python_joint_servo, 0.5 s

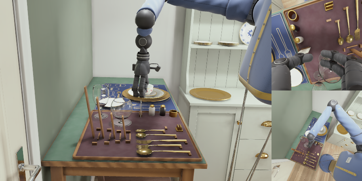R joints 103 26 -114 119 -69 2 99, 626 -58 137, 0 -1 -100, 15 99 -1, 20, tips 0 -22 159, 15 20 160, -15 21 160. Torso joints 892. Base. Camera 474 1110 510, 15 -95 -28, -99 -16 3
arm.servo_j([1.802, 0.453, -1.982, 2.077, -1.212, 0.031, 1.734])
arm.gripper.move(0.020)
arm.move_thumb(0.000, -0.022, 0.159)
arm.move_index(0.015, 0.020, 0.160)
arm.move_middle(-0.015, 0.021, 0.160)
torso.move(0.892)
base.move(0.000, 0.000, 0.000)

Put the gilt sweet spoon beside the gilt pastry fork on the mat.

arm.servo_j([1.741, 0.291, -1.957, 2.097, -1.160, -0.024, 1.605])
arm.move_thumb(0.000, -0.022, 0.158)
arm.move_index(0.015, 0.021, 0.160)
torso.move(0.893)
